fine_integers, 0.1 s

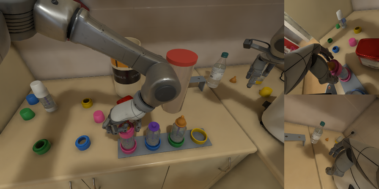R 514 -497 223, 0 0 -100, 70 -71 0, 45, tips 14 20 134, 26 81 136, 7 82 135, -11 44 71. L 420 6 135, 0 0 -100, -7 -100 0, 65, tips 12 -10 134, 26 -91 135, 7 -92 135, -11 -44 71. Base. Head -8 42. Camera 138 -15 546, 73 -10 -67, -14 -99 0
51409,-49676,22348,-29008,-11950,-2,4519,1359,2019,13396,2608,8145,13559,663,8171,13503,-1094,4362,7119,41969,588,13515,31387,-1134,68,6477,1201,-1036,13379,2590,-9108,13545,676,-9157,13482,-1074,-4353,7130,0,0,0,-1373,7338

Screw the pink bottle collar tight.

51383,-49639,22359,-29005,-11951,3,4528,1345,2030,13396,2607,8109,13533,660,8102,13537,-1093,4363,7057,41989,500,13443,30859,5960,56,6470,1156,-976,13378,2591,-9181,13550,676,-9217,13482,-1076,-4352,7139,1,-3,3,-1350,7315
